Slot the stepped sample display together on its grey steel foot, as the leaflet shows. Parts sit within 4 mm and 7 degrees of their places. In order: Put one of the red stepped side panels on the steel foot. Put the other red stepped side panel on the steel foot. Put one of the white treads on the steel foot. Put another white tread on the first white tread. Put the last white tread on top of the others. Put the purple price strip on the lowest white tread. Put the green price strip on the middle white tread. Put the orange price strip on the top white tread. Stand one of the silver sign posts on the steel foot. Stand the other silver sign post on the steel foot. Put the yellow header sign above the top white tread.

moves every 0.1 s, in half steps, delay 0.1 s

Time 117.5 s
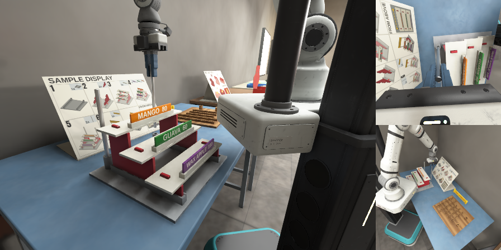C519 R466508406499600499585500448011e538392391

hold
R502512501
R503524502502500501500
R503526502
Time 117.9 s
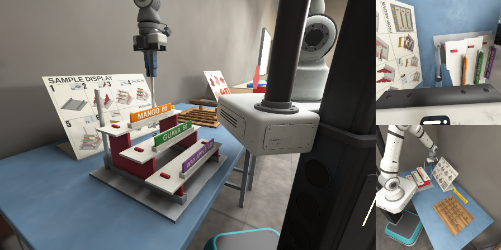C519 R466509406499600499585501448011e537392392

R500522500
R501520498
R500518500
R500522500
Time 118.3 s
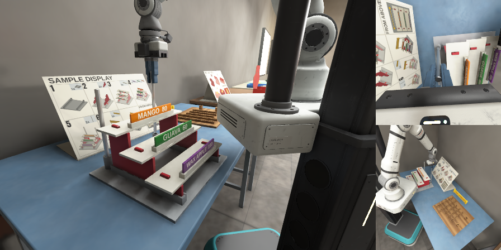C519 R467514406498600500585501448011e535393392

R500532500
R500542500
R500546500
R500530500
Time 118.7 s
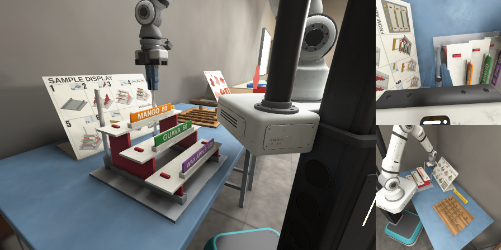C519 R466519406499600500585501448011e531396393

hold
hold
R500500500500500500510
hold
